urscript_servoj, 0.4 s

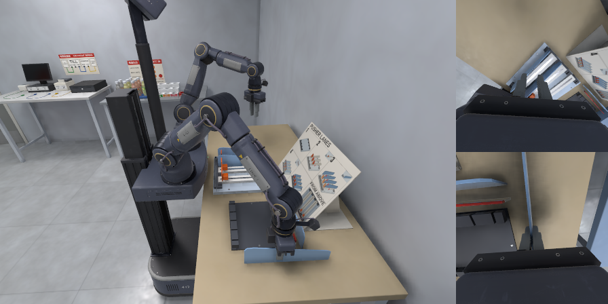R joints 24 42 -25 80 1 48 -42, 436 -528 859, -1 0 -100, 0 -100 0, 3. L joints 4 23 31 93 -30 78 -106, 442 139 1089, 0 0 -100, 62 -78 0, 22. Torso joints 537. Base. Camera 281 -960 1500, 1 86 -50, 100 -3 -4
servoj([0.4191, 0.7259, -0.4327, 1.3990, 0.0255, 0.8314, -0.7278]) # right
rq_move(248) # right
servoj([0.0670, 0.3979, 0.5412, 1.6313, -0.5250, 1.3633, -1.8501]) # left
rq_move(205) # left
set_torso([0.537])
set_base([0.000, 0.000, 0.0000])

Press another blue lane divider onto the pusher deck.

servoj([0.4110, 0.7097, -0.4360, 1.3991, 0.0209, 0.8481, -0.7244]) # right
rq_move(255) # right
set_base([0.000, 0.000, -0.0002])
